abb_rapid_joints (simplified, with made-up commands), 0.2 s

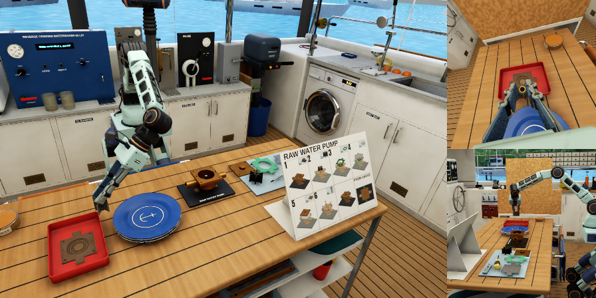R joints 7 43 3 74 -52 65 -77, 648 -246 171, 8 -70 -71, -99 -11 0, 23. Torso joints 238. Base. Camera 1418 -263 745, -75 43 -50, 47 88 5
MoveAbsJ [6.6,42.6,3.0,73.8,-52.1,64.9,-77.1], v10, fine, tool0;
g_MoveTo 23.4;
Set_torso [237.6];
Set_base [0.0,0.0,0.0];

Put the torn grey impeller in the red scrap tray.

MoveAbsJ [10.3,51.0,1.5,58.7,-49.1,70.6,-80.4], v400, fine, tool0;
g_MoveTo 19.9;
Set_base [0.0,0.2,0.0];
